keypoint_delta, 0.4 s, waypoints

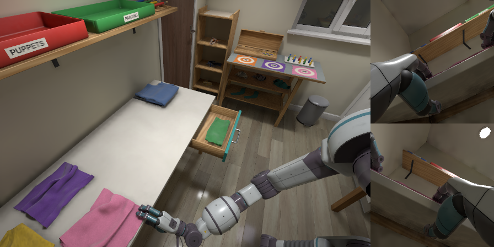R -164 872 296, -94 17 30, -15 -98 8, 57, tips 21 19 153, 29 96 154, 6 97 154. L -248 872 102, -85 17 50, 16 98 -6, 58, tips 22 -19 153, 30 -97 155, 6 -97 155. Base. Camera 1649, 3 68 73, 100 -4 0

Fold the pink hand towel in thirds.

R529503488498485501502514498t500500500i501496500m500494499 L529501487499495500500504499t500500500i500502499m500505499 B500500500
